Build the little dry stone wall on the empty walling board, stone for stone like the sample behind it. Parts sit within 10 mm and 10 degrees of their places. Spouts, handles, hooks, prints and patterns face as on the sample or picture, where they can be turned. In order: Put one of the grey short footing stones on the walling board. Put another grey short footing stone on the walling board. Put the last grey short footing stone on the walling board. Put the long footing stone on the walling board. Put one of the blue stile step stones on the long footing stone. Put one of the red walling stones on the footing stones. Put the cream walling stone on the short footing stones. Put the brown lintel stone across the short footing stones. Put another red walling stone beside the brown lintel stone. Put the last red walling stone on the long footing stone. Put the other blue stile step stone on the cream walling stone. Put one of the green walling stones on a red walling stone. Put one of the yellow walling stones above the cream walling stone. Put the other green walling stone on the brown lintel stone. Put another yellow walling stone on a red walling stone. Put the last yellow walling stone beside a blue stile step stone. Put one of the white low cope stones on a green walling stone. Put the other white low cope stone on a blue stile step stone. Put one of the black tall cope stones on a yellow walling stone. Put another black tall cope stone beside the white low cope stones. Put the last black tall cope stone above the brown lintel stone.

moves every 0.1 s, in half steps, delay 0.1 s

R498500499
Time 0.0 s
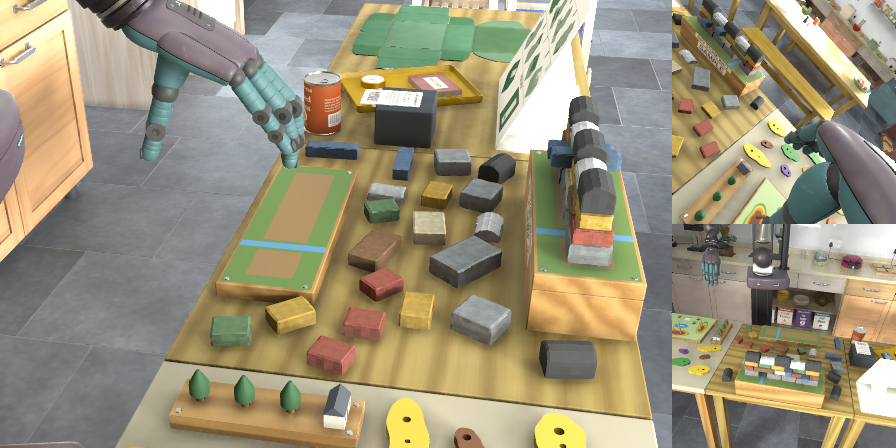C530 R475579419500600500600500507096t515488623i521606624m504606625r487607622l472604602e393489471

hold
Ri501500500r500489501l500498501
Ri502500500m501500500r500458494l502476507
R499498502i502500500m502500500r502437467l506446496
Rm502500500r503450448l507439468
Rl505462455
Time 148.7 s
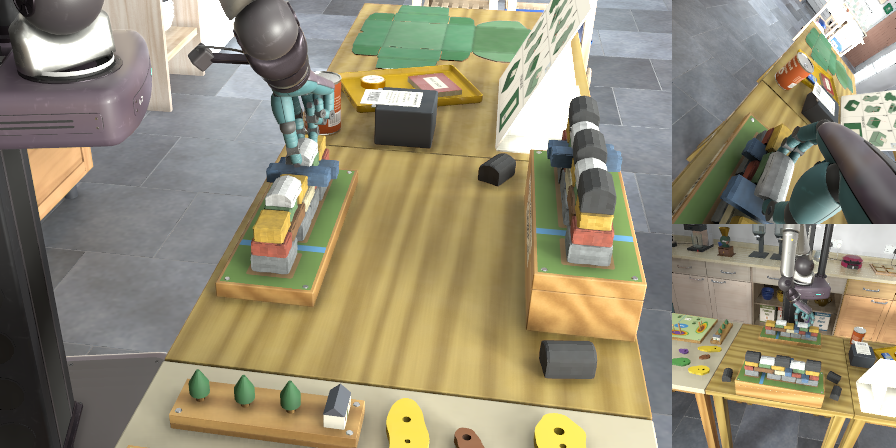C530 R488631531514599497519500598049t516515624i524580625m506580625r490543556l478542551e443500508

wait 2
Rt501517497i499492499m500491498
R500500500t501500500i500500501m500499500
Rt500498500i500502500m500502500
R500496500t500496500i500504500m500504500
R498486499t500490500i500509500m500510500r500499502l500499501
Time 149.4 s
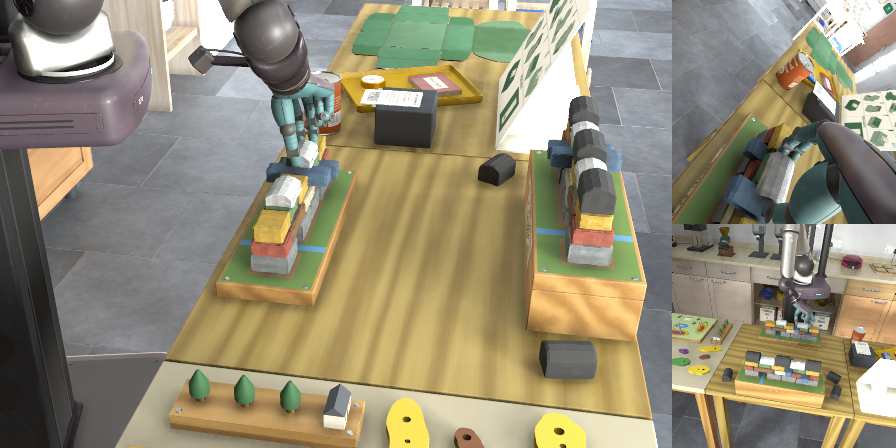C530 R488631531514599497519500598054t516513624i524582626m506582625r490543556l478542551e443500508

R503472503i500508500m500508500r500496503l500498505
R522464514501500498500t500495500i500502500m500502500r500499505l500499504
R549464528501502498500t499500500r500499503l501498504e496492520
R579476546500506497500r500501505l501499504e521504515
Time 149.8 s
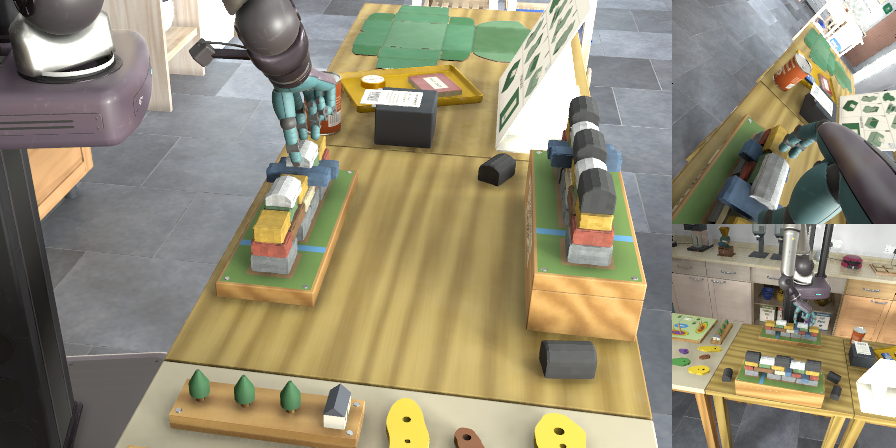C530 R490627532514599498519500598069t515504624i524589626m506589625r490541560l478540555e441498511

R602490559498510496500t500501500l501499504e541514511
R614502567500512494500t500501500r500501503
R619512569498512493500r500500502
R622516566498512493500l500500501
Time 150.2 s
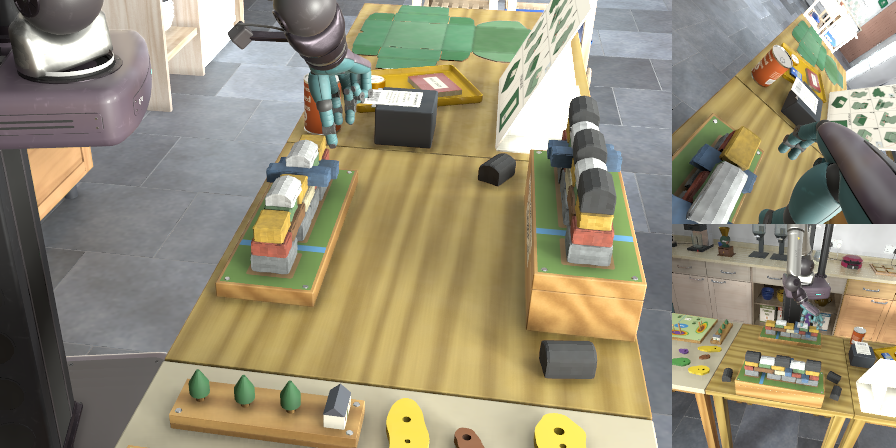C530 R506626541516599496524500597067t515506624i524588626m506588625r490541564l479539559e449501513

R622520563498512493500
R623522562498512493500r500499501e581548521
R624526558498512493500
R625526553498512493500
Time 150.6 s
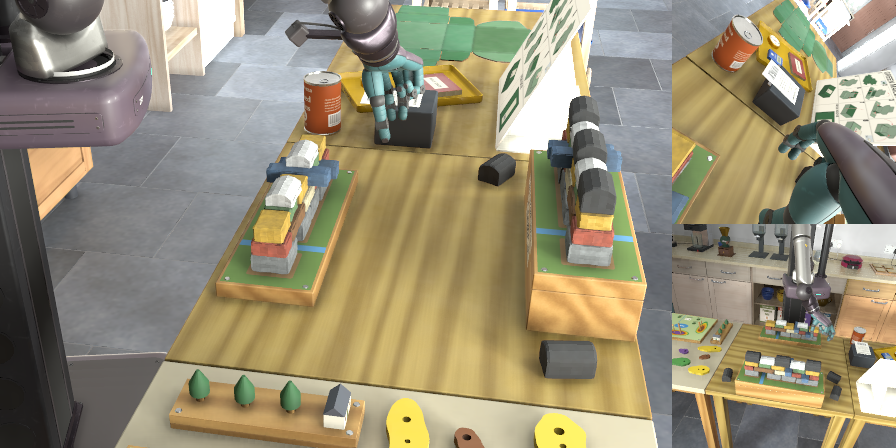C530 R526629552518598494530500595067t515506624i524588626m506588625r490540566l479539560e462508517

R626528549500512494500
R629528543498512493500
R631528537498514493500e572568548
R632528530498514493500
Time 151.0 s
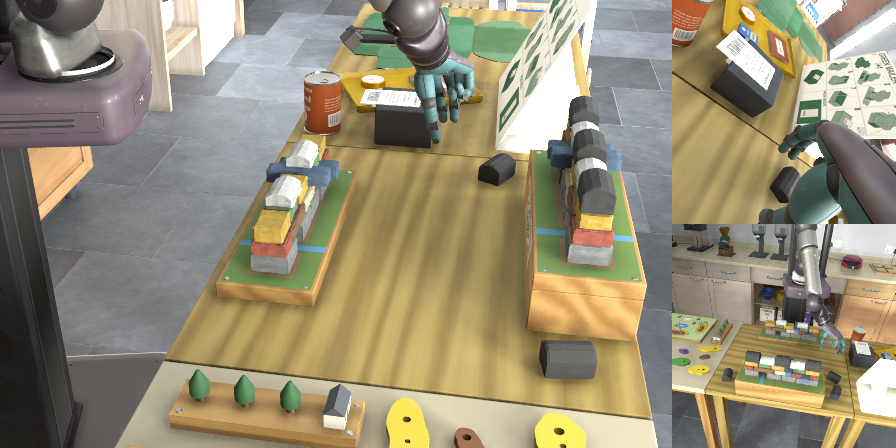C530 R547634560520598492536500593067t515506624i524588626m506588625r490540566l479539560e474518525

R634528521498512493500
R634526508498512493500
R633524497498512493500
R619520483498510493500e549586528
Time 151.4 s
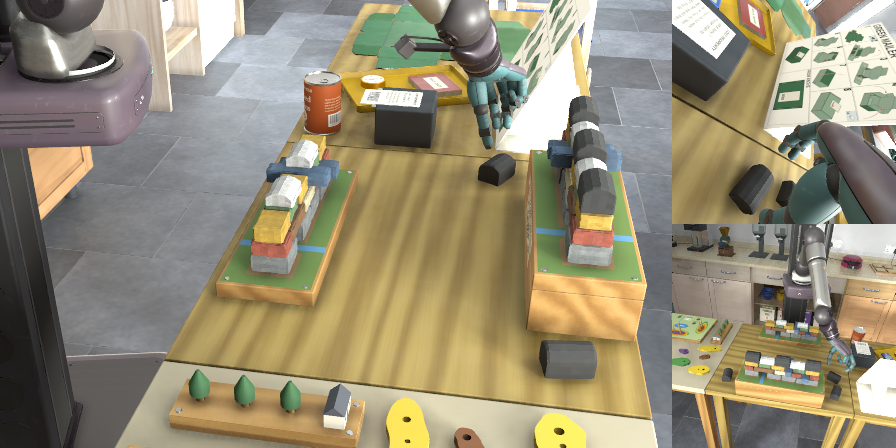C530 R568639563522597489543500590067t515506624i524588626m506588625r490540566l479539560e484531534

R600514474500508494500
R573508470498506496500
R550504474
R527500484
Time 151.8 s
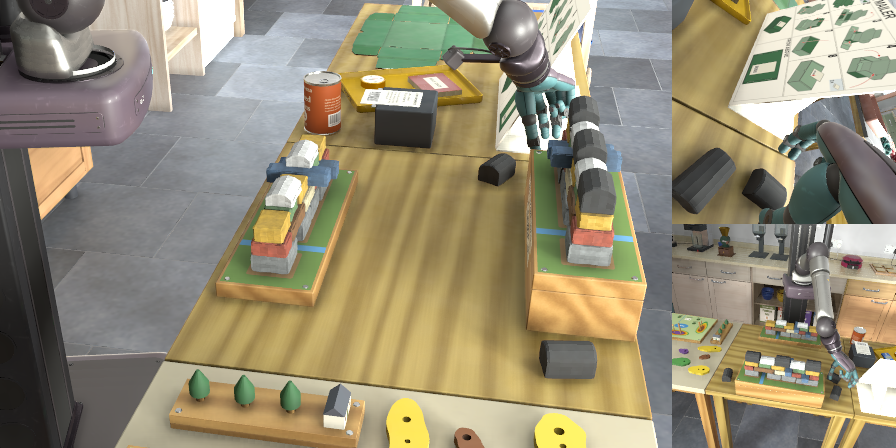C530 R584641560524596487547500588067t515506624i524588626m506588625r490540566l479539560e490541536

R512500492
hold
hold
hold
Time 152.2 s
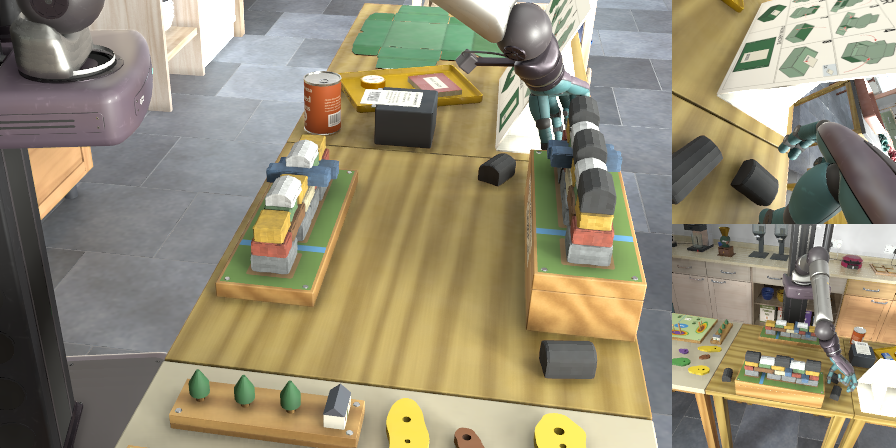C530 R587642558524596487547500588067t515506624i524587626m506588625r490540566l479539560e490543537

hold
hold
R497496497
R498496496
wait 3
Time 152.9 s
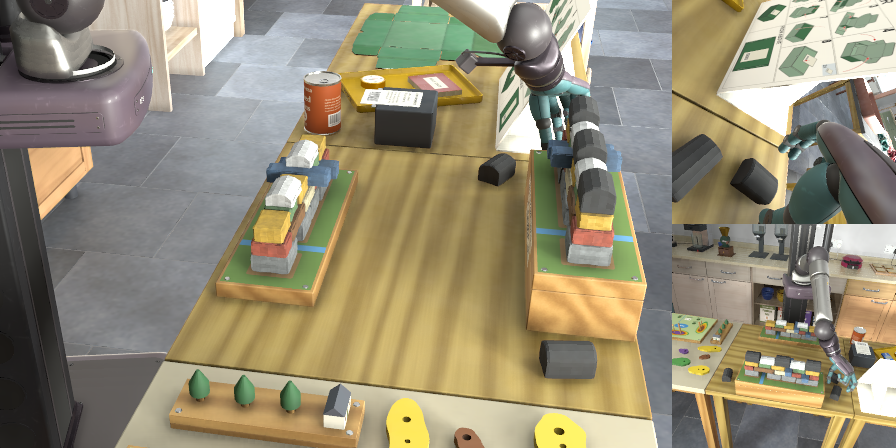C530 R587641558524596487547500588067t515506624i524587626m506588625r490540566l479539560e490543536

R498510499t500505500i500496500m500495500
R498522499
R498538499t500505500i500496500m500495500
R498544499501502498500t500504500i500496500m500495500
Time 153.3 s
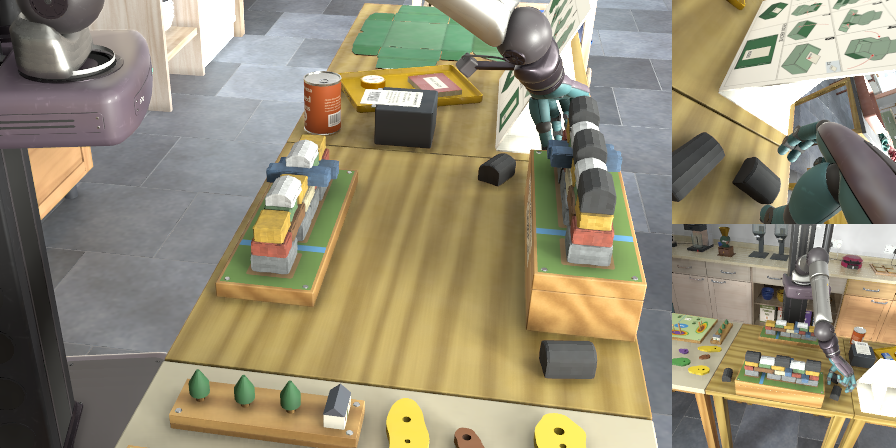C530 R587644558524596487547500588058t515510624i524584626m506583625r490540566l479539560e491545536

R498548499t500504500i500495500m500495500
R498544499t500504500i500495500m500495500
R498534499500500500500t500504500i500495500m500495500
R498526499t500504500i500495500m500495500
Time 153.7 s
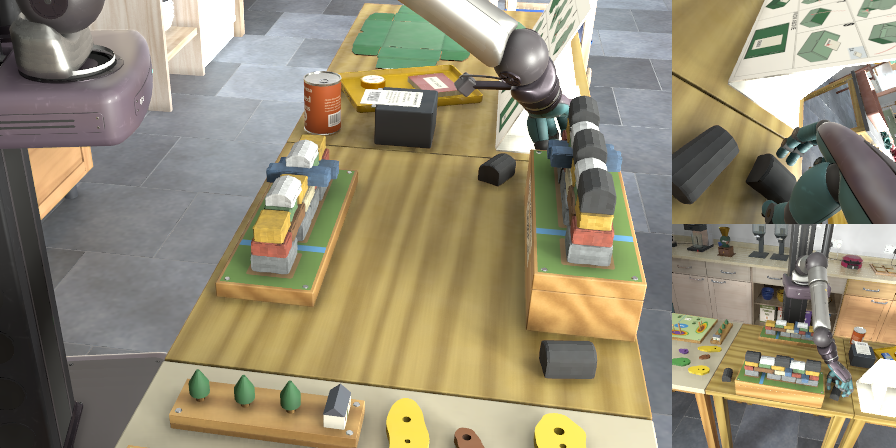C530 R587652558525596487548500588047t515515624i524578626m506576625r490540566l479539560e493549536

Rt500504500i500494500m500495500
Rt500504500i500494500m500495500
Rt500504500i500494500m500495500
Rt500504500i500494500m500499500
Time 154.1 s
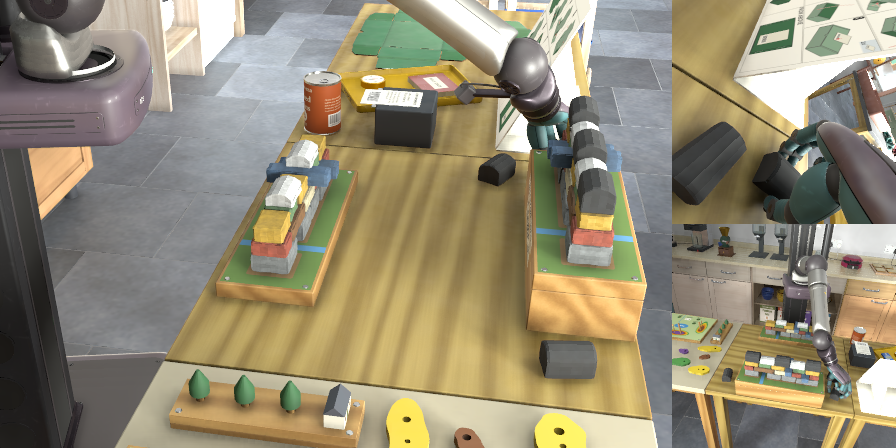C530 R587653558525596487548499588037t515519625i524571626m506571626r490540566l479539560e493551536

Rt499500500i500493500m500501500
Rt500506499i499496499m500497499
R497494497t501518496i499491497m500490497r500500498l500501498
R497482497t503530491i498486495m499486495r500500497l501500497e497490495
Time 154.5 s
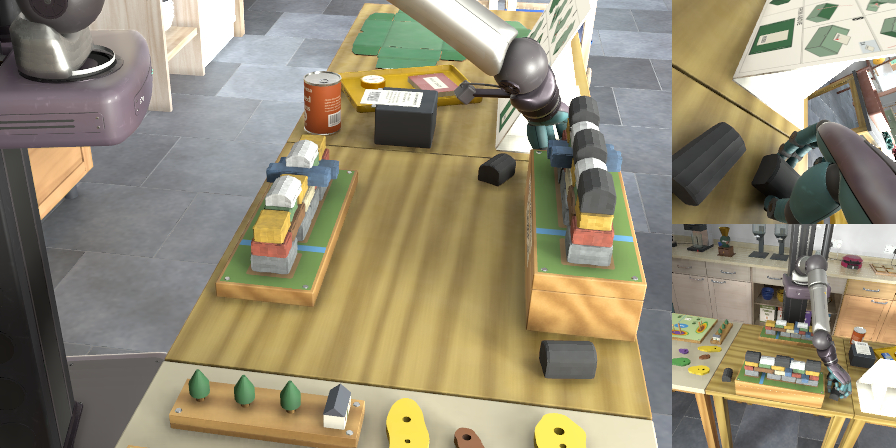C530 R587653558525596487548499588034t515520624i524569626m506570625r490540565l479539559e493551535

R487462500500502500500t504532490i498484496m499485495l501501497
R473438501500506500500t503528491i498486496m499487495r500500497l501501497
R446428502500516500500t503530490i498484495m500486494r500500497
R419424503500530500500r500500497l500500498
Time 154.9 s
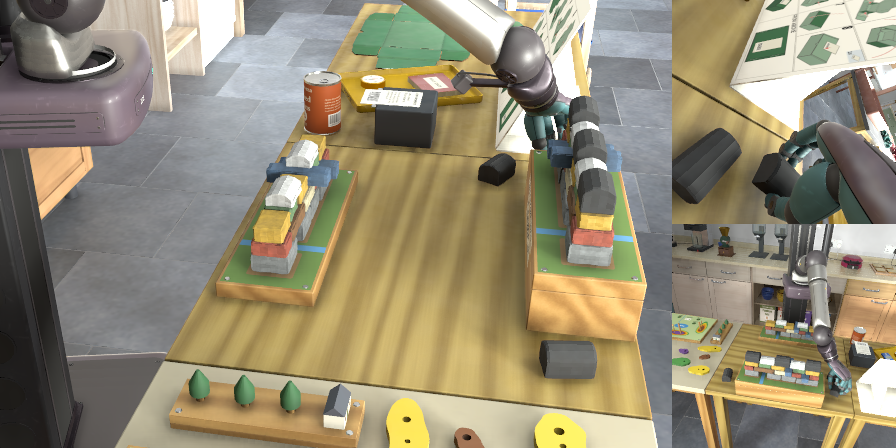C530 R584646558524596487550500586032t515522624i523569625m506569625r490540561l479540555e490542535

R395430503500540500500r500500497l500500498
R381438502500548500500m499486495l500500498
R374446501500550500500r500501497l500501498
R371452498500550500500
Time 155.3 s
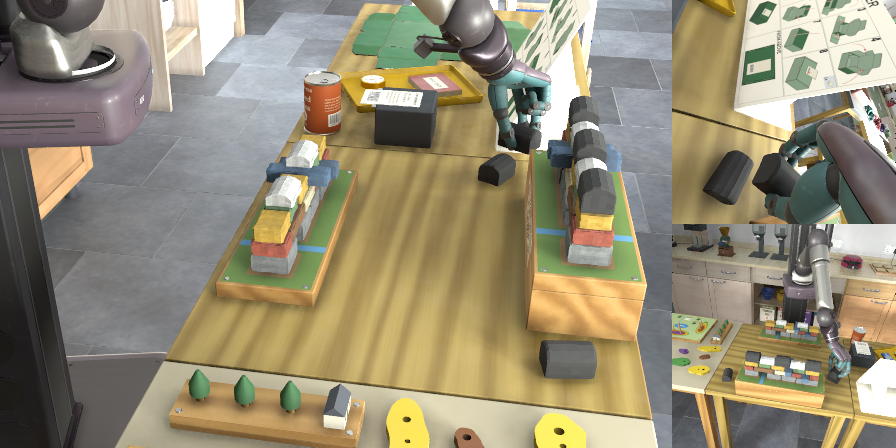C530 R567636558521596482569499572032t515522624i523569625m506569625r491540558l479540553e478522534

R371456498499550502500e424418475
R369460497499550502500r499501499l500501499e425428481
R368462496499550502500e426434498
R368466496500550500500e426438511
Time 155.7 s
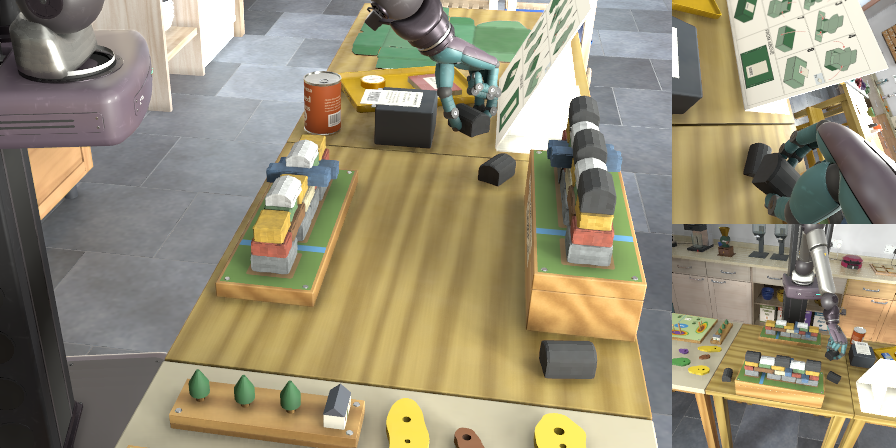C530 R546629558515596476587499550032t515522624i523569625m506569625r490542557l478542552e466510529

R369468491500550500500r500502499l500500499
R368472488500550500500
R368476486499550502500
R368478483499550502500
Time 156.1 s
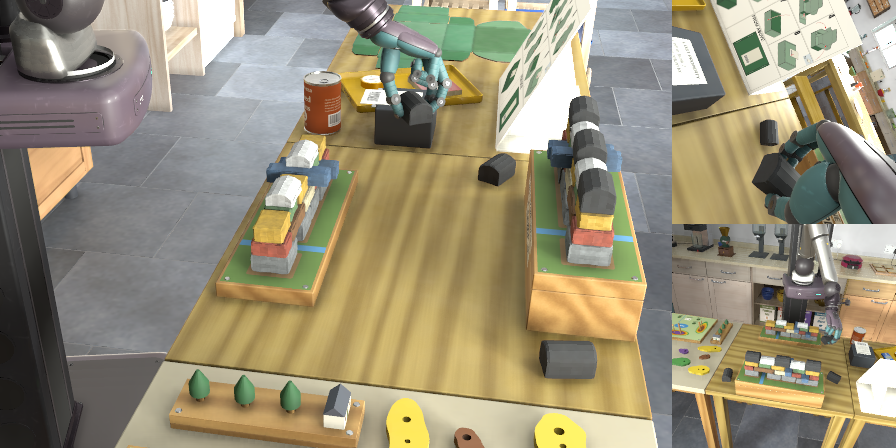C530 R525624556508596473597499524032t515522624i523569625m506569625r490543556l478542551e454501532

R369482478500550503500
R370488474502550501500
R380494469500548500500
R393502465500542500500
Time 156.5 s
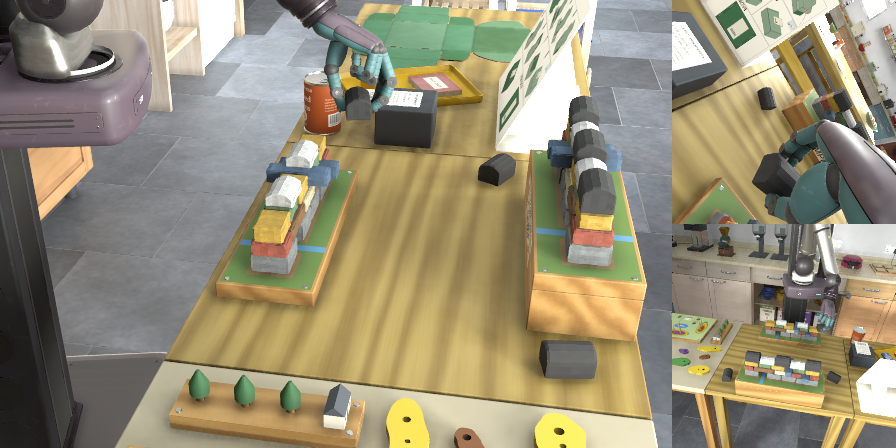C530 R504622552500596472600499497032t515522624i523569625m506569625r490543556l478542551e443495536

R416506466500532500500
R439508470502522501500
R461506478
hold
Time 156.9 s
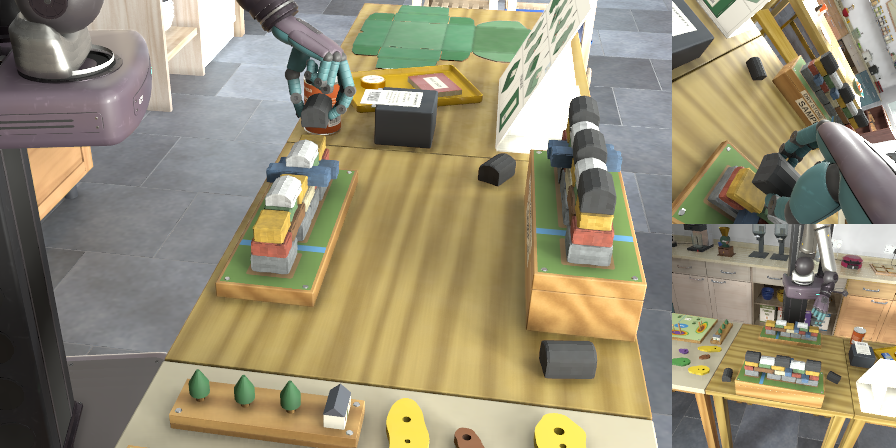C530 R492623547496596473598499482032t515522624i523569625m506569625r490543556l478542551e439494536

hold
hold
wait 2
R499510502499500502500
R499524502
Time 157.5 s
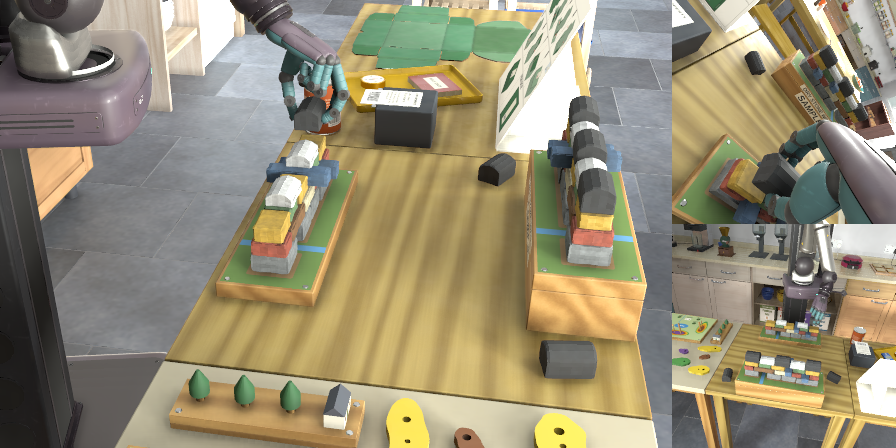C530 R492624547496596473598499482032t515522624i523569625m506569625r490543556l478542551e439494536

R499534502497500500500
R498536499
R498530496
R498524496t501530491
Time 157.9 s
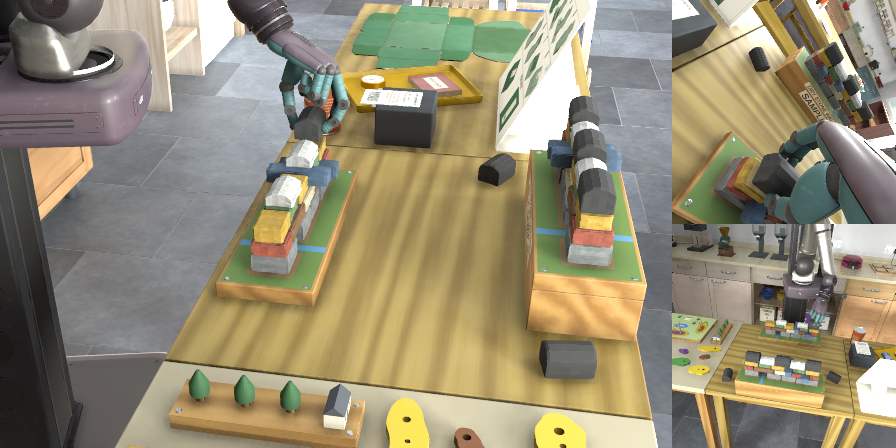C530 R492629547495596472598500482032t515522624i523569625m506569625r490543556l478542551e447497538

hold
hold
hold
hold
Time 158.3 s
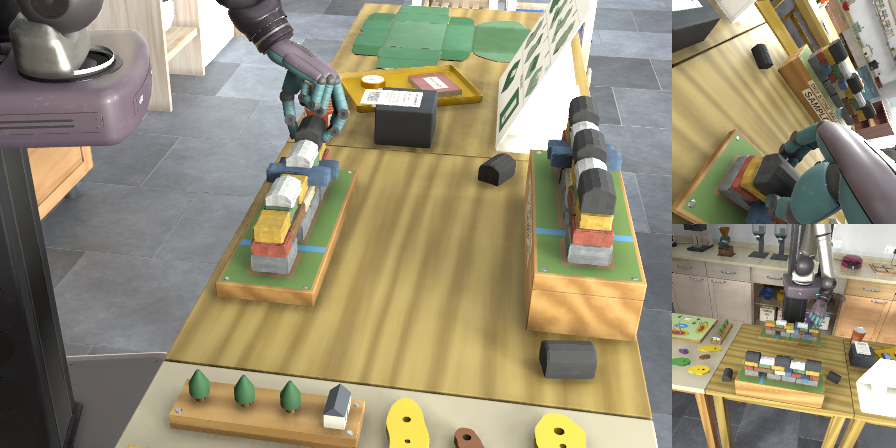C530 R492631547496596472598499482032t514522624i523568625m506569625r490543556l478542551e450498538

Rt501516496i499492498m500493497
Rt501500500i500500501m500499500
R497500497t500498500i500502500m500502500
R497496497t500496500i500504500m500504500
R497486497t500491500i500510499m500511500r500499502l500499501
R498470499t501486500i500516500m500516500r500496504l501498505
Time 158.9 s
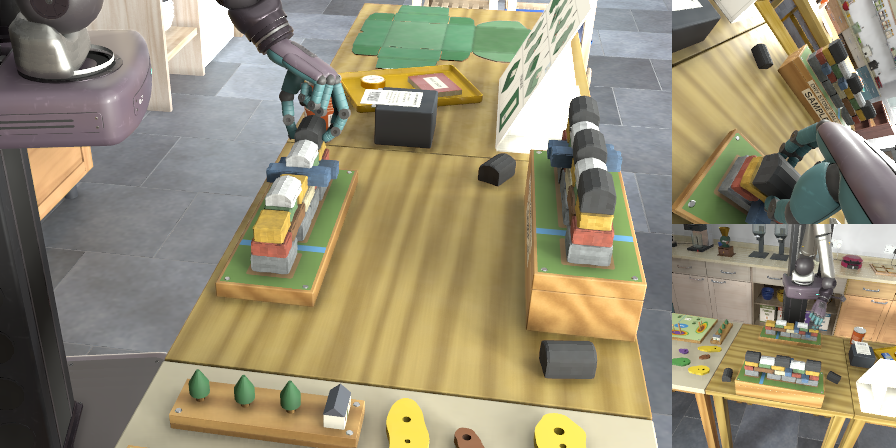C530 R492631547495596472598499482039t514518624i523572625m506572625r490543556l478542551e449498538

R509448502t501490500i500512500m500512500r500499505l500499504
R523434504504504498500t501496500r500499503l501498504
R558442509507510498500m500501500r500501504l501499504
R592462515511518496500l501499504
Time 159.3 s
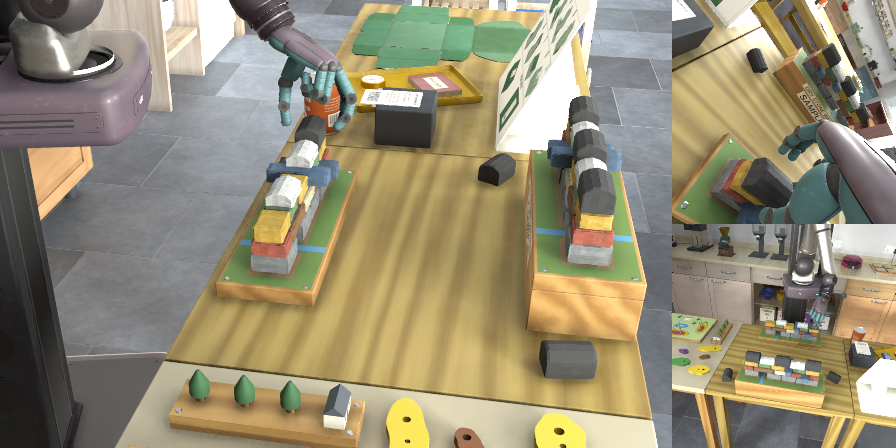C530 R494623547496596473598499481064t515507624i523586625m506586625r490541561l478539556e439494537

R617492520512522495500r500501503
R627514520514524493500r500500502
R627532520514524493500e603554498
R625540522514524493500r500499501
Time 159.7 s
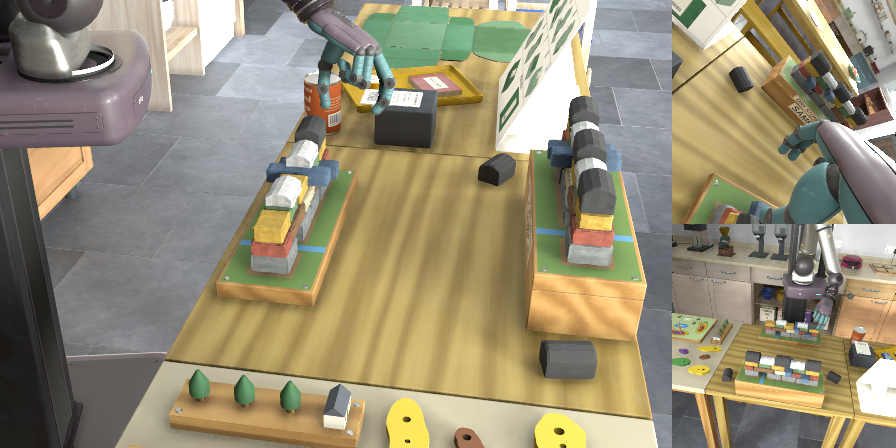C530 R512622551495598480595498469064t515507624i523586625m506586625r490541565l479539559e450499537

R624548521514524493500r500499501
R623550522514524493500
R621552521514524493500
R621552521515526492500
